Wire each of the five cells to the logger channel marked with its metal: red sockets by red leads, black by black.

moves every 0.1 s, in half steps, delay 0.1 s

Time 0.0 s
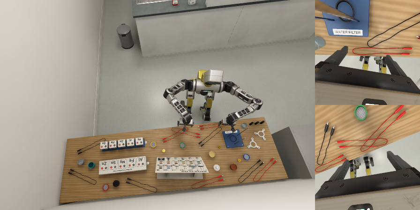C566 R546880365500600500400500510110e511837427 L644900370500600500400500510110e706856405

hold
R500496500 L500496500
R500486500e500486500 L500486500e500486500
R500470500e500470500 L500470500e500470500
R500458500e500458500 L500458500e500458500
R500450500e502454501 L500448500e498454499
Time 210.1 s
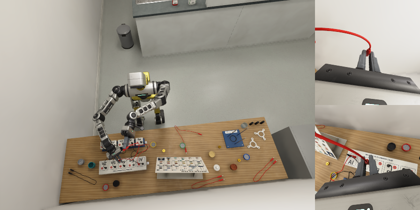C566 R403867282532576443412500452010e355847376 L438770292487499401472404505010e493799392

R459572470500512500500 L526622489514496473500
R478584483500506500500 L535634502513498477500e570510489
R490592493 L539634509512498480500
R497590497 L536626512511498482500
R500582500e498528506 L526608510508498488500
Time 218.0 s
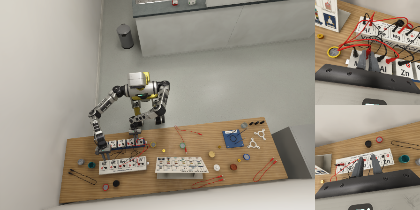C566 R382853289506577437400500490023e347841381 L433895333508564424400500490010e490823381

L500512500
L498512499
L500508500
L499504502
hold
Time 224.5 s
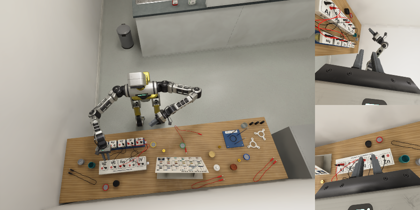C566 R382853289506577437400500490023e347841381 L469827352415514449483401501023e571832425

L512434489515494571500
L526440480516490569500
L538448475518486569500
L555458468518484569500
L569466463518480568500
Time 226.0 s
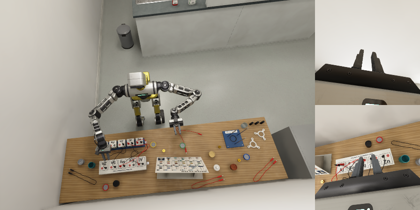C566 R382853289506577437400500490023e347841381 L531827331519476405598501519023e574852431

L600600520537454544500
L595604533540454541500
L586608549542452537500
L578610564545452533500
L566612577545452531500
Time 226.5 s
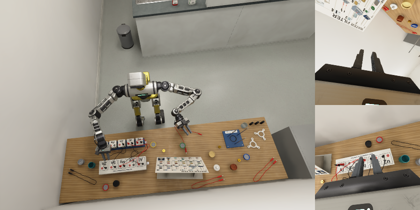C566 R382853289506577437400500490023e347841381 L555855341557523421577519561023e575852434

L559612585546454530500
L551614583545458525500
L543612577540462522500
L533606561531470517500
L522598546523478513500
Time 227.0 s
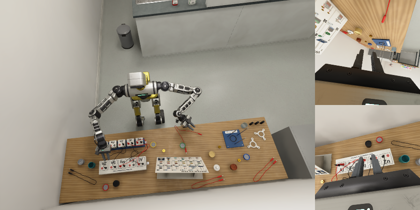C566 R382853289506577437400500490023e347841381 L568884361570559460546504588023e576853439

L513598527514486508500e500508500
L505596512e497514495
L501582502501498502500
L498566501
L498538499
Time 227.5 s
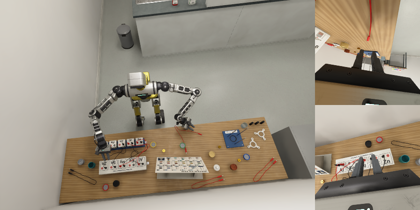C566 R382853289506577437400500490023e347841381 L570907365570564469540500592023e575857438

hold
hold
hold
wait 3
L502498499
hold
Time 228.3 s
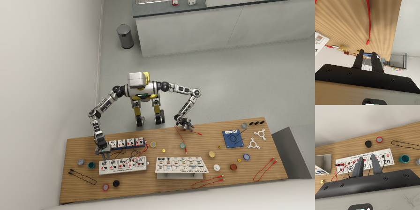C566 R382853289506577437400500490023e347841381 L570908365570564469540500591023e575857438

hold
hold
L521512491
L547524480
L565534475
L568536473500502500500
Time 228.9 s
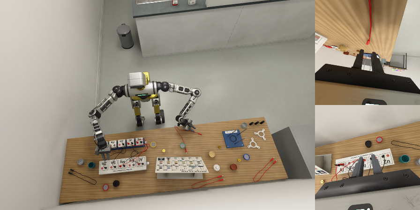C566 R382853289506577437400500490023e347841381 L577911362570564469540500592023e575858438

L557534477
L543530481
L529530487
L519530493
L512530495
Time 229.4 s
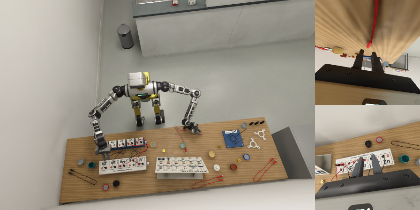C566 R382853289506577437400500490023e347841381 L589920357570564469541500591023e574860437

L509530496
L505520497
hold
hold
L500500500500500500477
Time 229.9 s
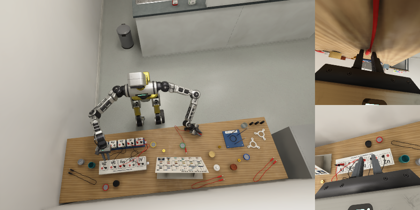C566 R382853289506577437400500490023e347841381 L591925356570564469541500591023e574861436

hold
L500500500
hold
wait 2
R500500500500500500540 L500472500
R500500500500500500540 L501442498
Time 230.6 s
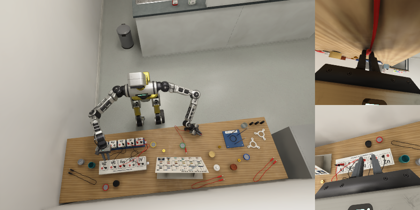C566 R382853289506577437400500490038e347841381 L591923356570564469541500591010e574861437

R500500500500500500540 L498418493496500499500
R500500500500500500527 L496408486494502498500
L490400468488506499500
L485396450480510498500
L479390434471512498500
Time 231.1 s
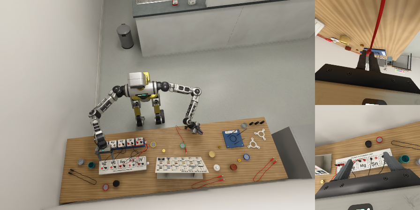C566 R382853289506577437400500490090e347841381 L588899350569561460545508589010e575855439

L474384424466516497500
L472378423464516496500
L471376427463516498500e496486476
L472370436464516496500
L474366445464516496500
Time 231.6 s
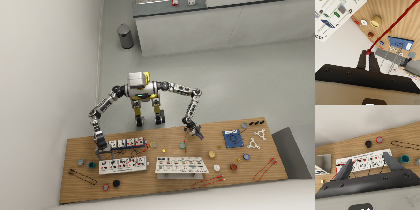C566 R382853289506577437400500490090e347840381 L581866331563542434557533575010e574852433

L473364455464514496500
L474360466464512494500
L474356476464512494500
L475356485464512494500
L476356495462512493500
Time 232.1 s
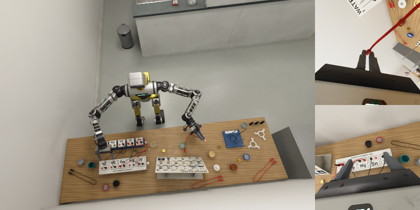C566 R382853289506577437400500490090e347841381 L574829323555515418566552554010e573849427

L477356506462510493500
L479354517462510493500e499474489
Re497492503 L481356524464508494500
L482358532464508494500
L478360540462508493500
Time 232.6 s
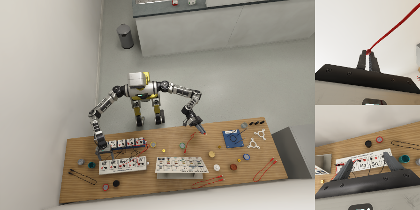C566 R382853289506577437400500490090e347839382 L569790327548484414573562529010e572843424

L468362539462510493500
L455366535464514494500
L428380525466522495500
L406394517469526493500
L388406514473530494500
